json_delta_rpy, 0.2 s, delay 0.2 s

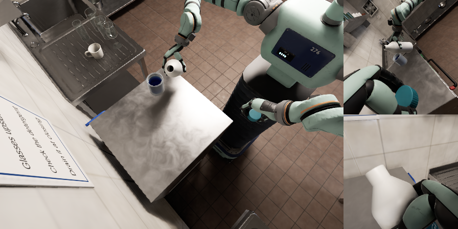R 430 -327 1247, 37 60 -71, 76 -63 -15, 62, tips 16 -8 103, 14 68 106, 3 64 108. L 406 32 1340, -2 -2 -100, -18 98 -2, 31, tips 12 -12 104, 17 -56 106, 3 -54 105. Camera 738 34 1891, -23 -31 -92, -73 68 -4

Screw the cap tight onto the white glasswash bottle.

{"right": {"position": {"x": 8.1, "y": 44.1, "z": 0.3}, "rotation": {"roll": 5.6, "pitch": -4.6, "yaw": 3.1}, "grip": 0.58}, "left": {"position": {"x": 1.5, "y": -1.4, "z": 0.7}, "rotation": {"roll": 0.7, "pitch": 0.5, "yaw": 0.0}, "grip": 0.19}}
